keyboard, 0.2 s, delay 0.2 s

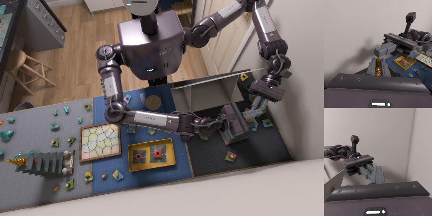R 322 577 210, 97 0 26, 26 0 -97, 0. L 329 606 223, -48 27 -83, -87 -4 49, 14. Base. Camera 897, -7 92 38, 100 8 0

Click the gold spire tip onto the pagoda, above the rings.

R> d1 f4 L> f1 s1 x14
